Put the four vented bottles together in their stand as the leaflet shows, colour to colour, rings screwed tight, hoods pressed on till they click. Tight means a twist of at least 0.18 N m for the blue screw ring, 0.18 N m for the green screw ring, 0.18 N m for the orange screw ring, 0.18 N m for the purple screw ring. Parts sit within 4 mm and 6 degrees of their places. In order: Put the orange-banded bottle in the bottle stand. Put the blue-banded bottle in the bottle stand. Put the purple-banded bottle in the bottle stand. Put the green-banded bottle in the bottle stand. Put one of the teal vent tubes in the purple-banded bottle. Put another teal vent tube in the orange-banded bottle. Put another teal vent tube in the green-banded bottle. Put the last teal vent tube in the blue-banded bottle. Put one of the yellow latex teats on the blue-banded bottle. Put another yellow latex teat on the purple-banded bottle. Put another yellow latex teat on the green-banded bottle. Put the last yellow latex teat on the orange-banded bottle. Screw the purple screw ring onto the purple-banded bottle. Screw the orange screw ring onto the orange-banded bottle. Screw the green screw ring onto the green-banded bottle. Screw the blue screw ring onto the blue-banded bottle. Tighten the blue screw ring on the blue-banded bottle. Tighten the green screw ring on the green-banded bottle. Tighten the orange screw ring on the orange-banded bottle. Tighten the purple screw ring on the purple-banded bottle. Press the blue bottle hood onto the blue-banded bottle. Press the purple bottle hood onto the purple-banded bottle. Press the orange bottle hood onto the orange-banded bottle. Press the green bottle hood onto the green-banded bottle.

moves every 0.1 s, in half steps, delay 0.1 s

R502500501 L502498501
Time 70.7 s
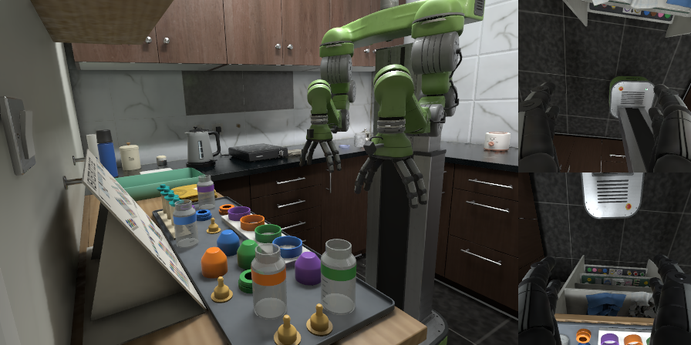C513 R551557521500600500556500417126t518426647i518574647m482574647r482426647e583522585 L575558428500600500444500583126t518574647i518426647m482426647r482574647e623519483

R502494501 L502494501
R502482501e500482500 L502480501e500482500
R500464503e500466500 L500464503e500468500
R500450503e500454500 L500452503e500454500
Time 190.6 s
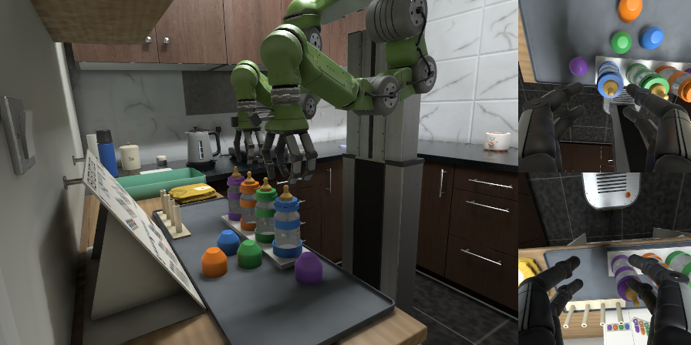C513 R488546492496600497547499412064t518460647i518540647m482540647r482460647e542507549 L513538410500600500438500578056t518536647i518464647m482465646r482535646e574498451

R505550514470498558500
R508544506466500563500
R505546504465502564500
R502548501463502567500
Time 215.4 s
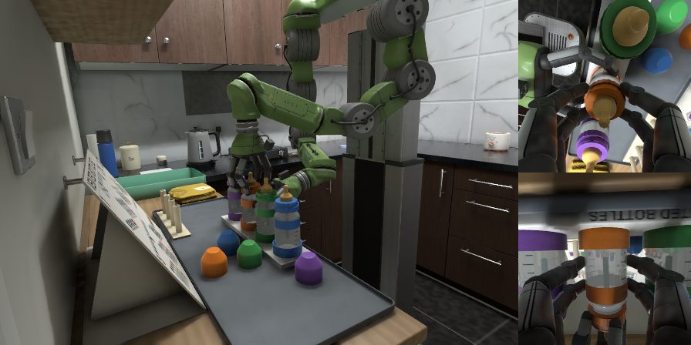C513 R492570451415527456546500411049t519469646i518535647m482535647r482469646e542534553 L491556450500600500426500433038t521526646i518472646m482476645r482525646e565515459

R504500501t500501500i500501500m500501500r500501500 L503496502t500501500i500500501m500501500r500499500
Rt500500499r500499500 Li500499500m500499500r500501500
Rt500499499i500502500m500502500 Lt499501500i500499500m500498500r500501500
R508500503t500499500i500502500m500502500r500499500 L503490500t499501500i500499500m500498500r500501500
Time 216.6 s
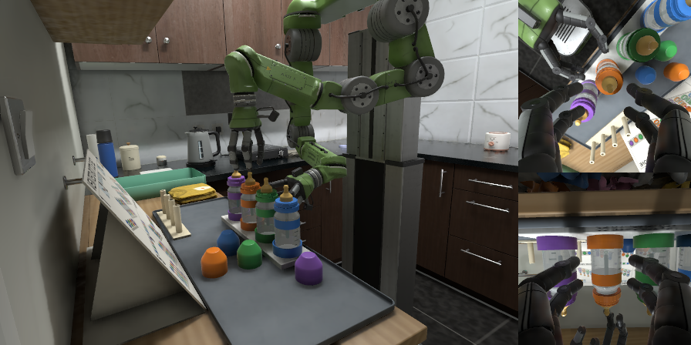C513 R503570458416527454548500412064t519460646i518540647m482540646r482460647e539534560 L490538453500600500484500401056t519536646i518463646m482464646r482536646e563497460

R472500552e494490553 L491498518500386500500e492496504
R467498565e494486566 L492498519500388500500e492498504
R465498571e499482570 L494498518502388501500e492498504
R470500561e503482558 L494500518500386500500e492498504
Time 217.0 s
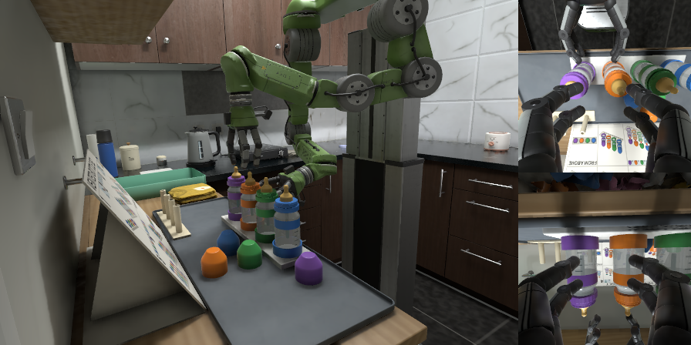C513 R496570470416528454548500412064t519460646i518540647m482541646r482460647e538531572 L487538457500600500561500421056t518536646i518464646m482464646r482536646e562497461

R480500542e505486539 L492498517500386500500e489496504
R490500523e503492522 L492498517502386501500e491494505
Re500498510 L492500517502386501500e494494505
R501498498 L492500517500388500500e492498504
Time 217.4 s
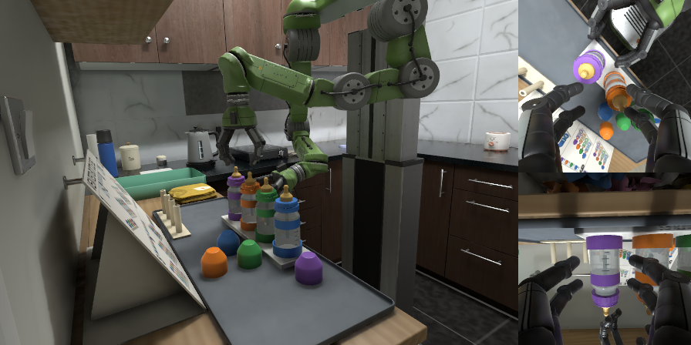C513 R493570476416528454548500412064t519460646i518540647m482541646r482460647e539529578 L485539461500600500600500491056t518536646i518464646m482464646r482536646e560496462

R502498497500500500500 L492498517500388500500e491498505
L492498517500386500500e494498505
L492498517499386502500e494498505
L494498518499388502500e494498505
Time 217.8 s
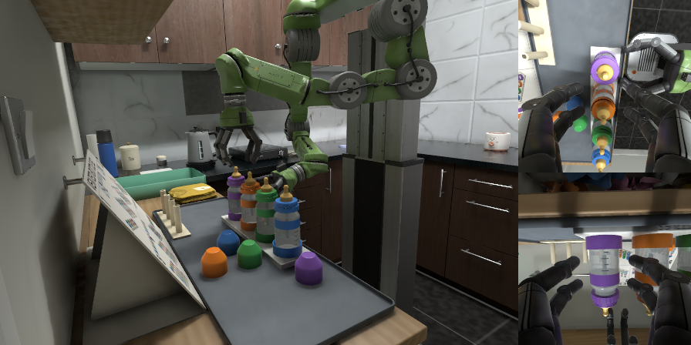C513 R493570476416528454548500412064t519460646i518540647m482541646r482460647e539529578 L483538464500600500574500567056t518536646i518464646m482464646r482536646e558495463

Re500502500 L494500518502388501500e494492505
L492498517502388501500e494492505
L492498517500386500500e494494505
L495498516500400500500
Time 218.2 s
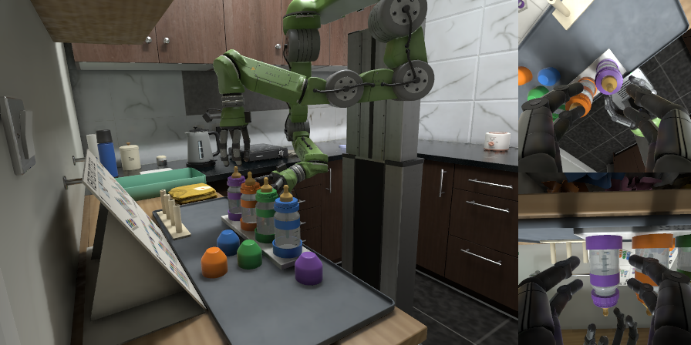C513 R493570476416528454548500412064t519460646i518540647m482541646r482460647e539529578 L481538468500600500502500600056t518536646i518464646m482464646r482536646e556493464

L497500513500422500500
L498498506499450502500
L500498503
hold
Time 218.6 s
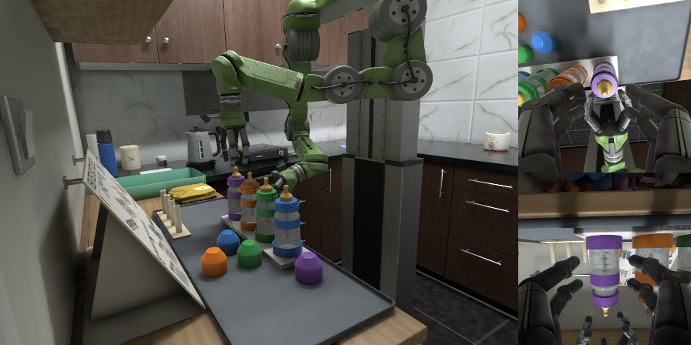C513 R493570476416528454548500412064t519460646i518540647m482541646r482460647e539529578 L480539469500600500463500593056t518536646i518464646m482464646r482536646e556491464

L503498500502500501500
hold
L503498500500500500500
hold
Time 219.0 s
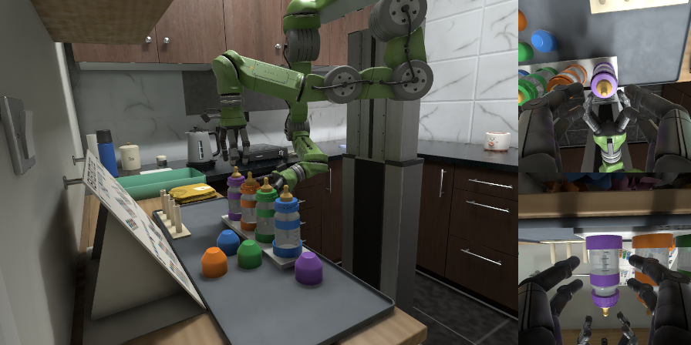C513 R493570476416528454548500412064t519460646i518540647m482541646r482460647e539529578 L480538469500600500463500593056t518536646i518464646m482464646r482536646e556491464

hold
R492498497 L503516500
R480498490 L504536501
R463498479 L504554501
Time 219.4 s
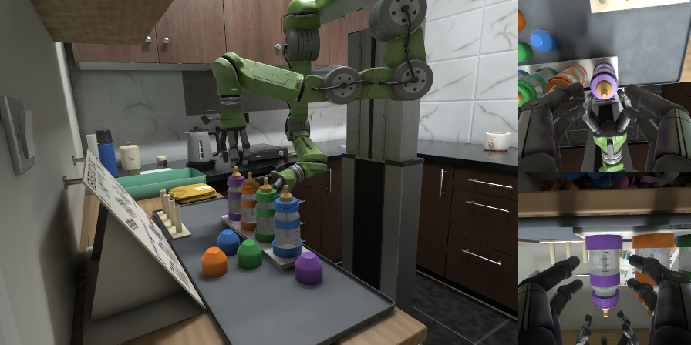C513 R490570475416528454548500412064t519460646i518540647m482541646r482460647e541529577 L480542469500600500463500593056t518536646i518464646m482464646r482536646e556493464

R453500473 L503560500
R457500477 L504554498
R471498485t500503500i500497500m500497500r500503500 L503540500t500498500i500503500m500502500r500497500
R488498493t500508500i500492500m500492500r500508500 L503524500t500492500i500508500m500508500r500492500
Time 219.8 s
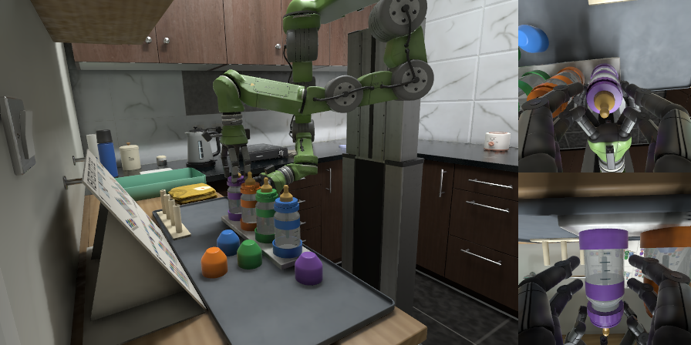C513 R481570470416528454548500412061t519461646i518539647m482539646r482461647e545531572 L480554469500600500463500593053t518535646i518465646m482465646r482535646e557498464

Rt500512500i500488500m500488500r500512500 L504514501t500489500i500512500m500512500r500488500
Rt500512500i500488500m500488500r500512500 Lt500489500i500512500m500511500r500488500
Rt500503499i500495499m500495499r500504499 L502502501t500498499i500504499m500503499r500496499
Rt500511497i500482495m500482496r500516496 Lt500490497i500516495m500514496r500486496
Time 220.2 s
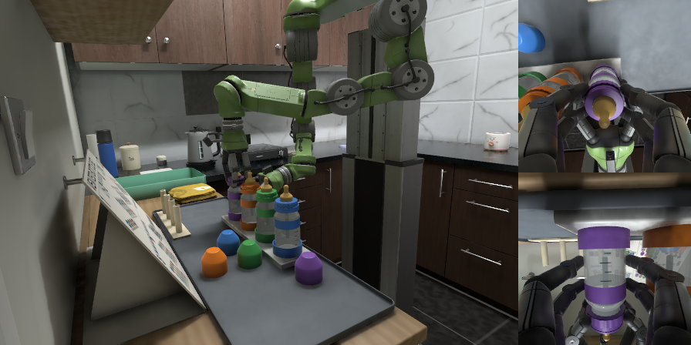C513 R481570470416528454548500412051t519467647i518534647m482534647r482467647e545531572 L480555469500600500463500593040t518528647i518471647m482472646r482527647e557499464

Rt500520494i500469490m500470491r500529491 Lt500482493i500528489m500527490r500475490
Rt500524492i500466488m500467488r500533488 Lt500478492i500532487m500531488r500470488
Rt500523493i500468489m500469489 L503498500500508500500m500529489
L503498500500546500500i500530488
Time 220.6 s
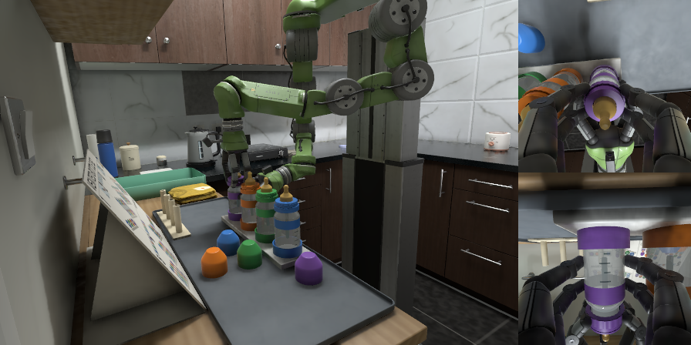C513 R481570470416528454548500412047t519468646i518532646m482531646r482469646e546531572 L480555469500600500465500594037t518526646i518473646m482474645r482526646e557499464

Rr500531489e500500500 L502498501500588500500e497520500
L502498501500610500500
L500498500500614500500
L501498498500614500500
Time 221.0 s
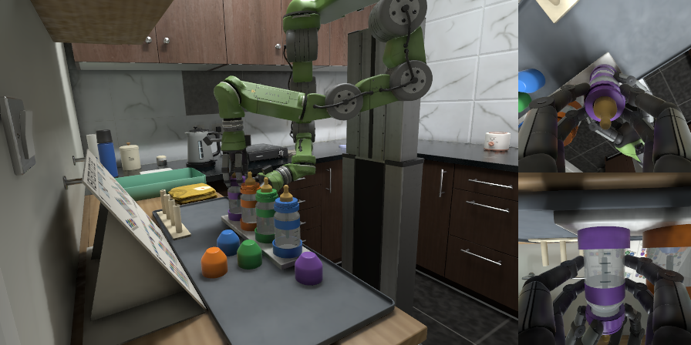C513 R481570470416528454548500412047t519468646i518532646m482531646r482469646e545531572 L480555469500600500535500594037t519526646i518473646m482474645r482526646e556503464

L503500500502614501500
L503500500502614501500
Re501500498 L502498501500614500500e494522501
L502498501500616500500
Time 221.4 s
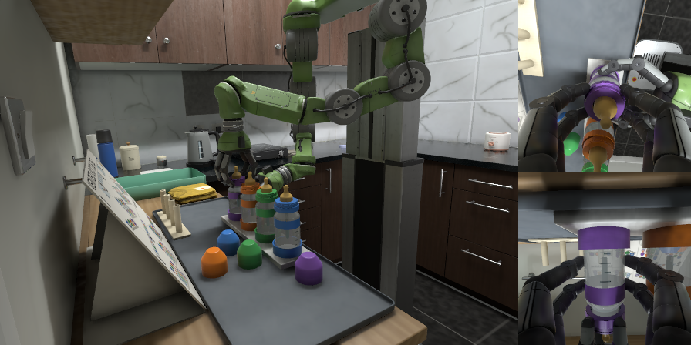C513 R481570470416528454548500412047t519468646i518532646m482531646r482469646e545531572 L480555469500600500593500538037t519526646i518473646m482474645r482526646e556506464

L500500500500616500500
L500500500500614500500
L503498500500614500500
L503498500500614500500
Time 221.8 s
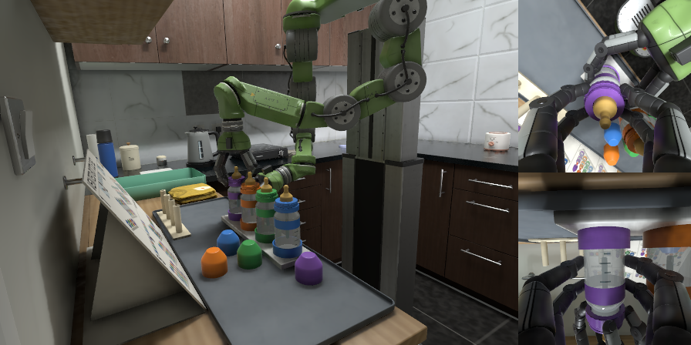C513 R481570470416528454548500412047t519468646i518532646m482531646r482469646e545531572 L480555469500600500590500457037t519526646i518473646m482474645r482526646e555510464

L503500500500616500500
Re501500498 L502500501500614500500e494522501
L502498501500614500500
L503500500500614500500
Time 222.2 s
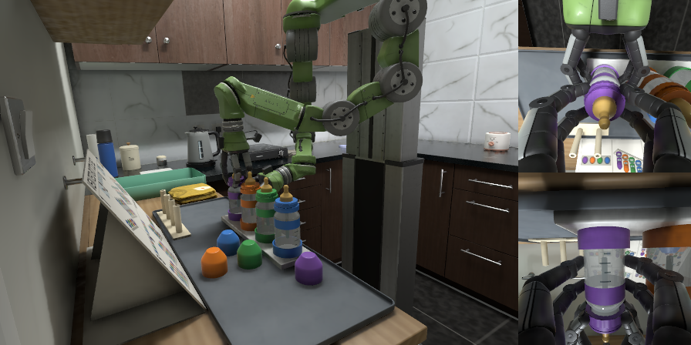C513 R481570470416528454548500412047t519468646i518532646m482531646r482469646e545531572 L480556469500600500529500404037t519526646i518473646m482474645r482526646e554513465

L503500500502614501500
L503498500500614500500
L503498500500612500500
L503500500500598500500e497502498
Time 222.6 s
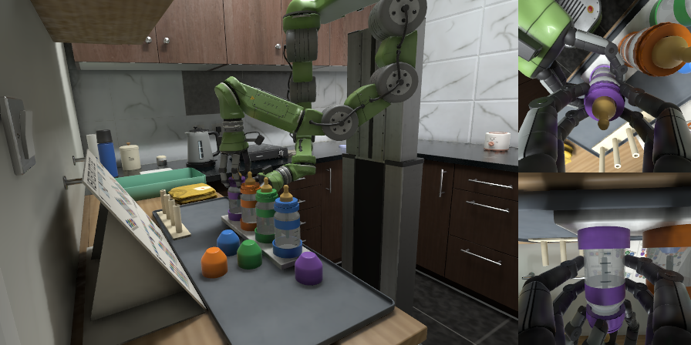C513 R481570470416528454548500412047t519469646i518532646m482532646r482469646e545531572 L480556469500600500442500418037t519526645i518473646m482474645r482527646e554516465

L501500498500580500500
L503500500500562500500
Rt499520494i500465487m500466488r500529491 L503498500500546500500
R502498501500500500500 L503498500500486500500
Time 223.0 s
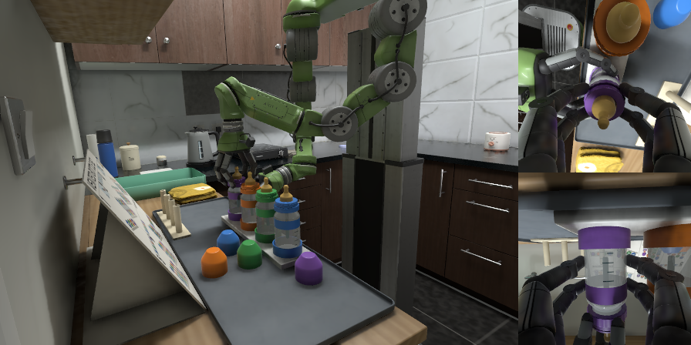C513 R481570470415528455547500411048t519469645i518534647m482534647r482470645e545531571 L480556469500600500417500444037t520526645i518472646m482475645r482526646e554517464

Lt498481493i501532488m501527490r501471489
hold
R502500501t500522494i500467489
Lt499480493i501531488m501528489r501471489
